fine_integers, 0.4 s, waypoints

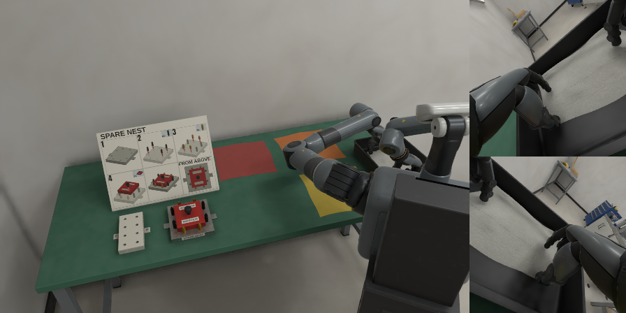R 484 35 846, 1 -1 -100, 60 -80 2, 37, tips 17 9 124, 27 83 125, 6 43 75, -13 40 67. L 643 148 846, 1 -1 -100, -61 79 -1, 37, tips 17 -9 123, 27 -82 125, 6 -43 75, -13 -40 67. Base. Camera -804 128 1778, 73 37 -58, 41 -91 -6
48403,3503,84625,29624,9948,149,3706,1695,949,12362,2681,8269,12487,560,4340,7512,-1310,4015,6657,64286,14844,84581,-10110,29676,-204,3690,1725,-940,12315,2676,-8218,12501,560,-4341,7518,-1308,-4000,6696,0,0,0

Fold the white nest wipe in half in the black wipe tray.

48304,3637,83921,29619,9951,142,3699,1666,896,12362,2698,8184,12525,560,4341,7524,-1324,4001,6664,64160,14892,83987,-10119,29676,-206,3674,1713,-902,12334,2727,-8220,12499,560,-4342,7529,-1311,-3991,6695,15,0,3
